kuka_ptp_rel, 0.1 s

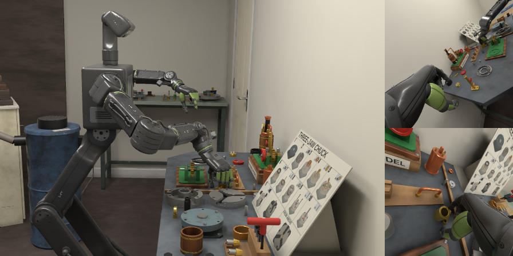R joints 56 54 -78 116 28 -89 99, 462 -269 14, 1 0 -100, 81 -59 1, 34, tips 15 13 124, 14 81 125, 7 44 74, -10 40 66, -22 39 59. L joints 96 106 -98 121 133 -42 -54, 365 333 206, 27 -31 -91, -61 68 -41, 35, tips 15 -13 125, 15 -81 126, 6 -43 74, -10 -40 66, -21 -39 60. Torso joints 448. Base. Camera 305 -1729 546, 3 98 -21, 100 -3 3

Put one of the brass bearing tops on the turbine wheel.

R: PTP_REL {A1 -0.12, A2 -0.24, A3 0.03, A4 -0.16, A5 -0.15, A6 -0.35, A7 0.50}
R: GRIP(31.7)
R: SET_thumb({thumb_x -0.9, thumb_y 5.8, thumb_z -0.9})
R: SET_index({index_x -0.2, index_y -4.9, index_z 0.0})
L: GRIP(34.3)
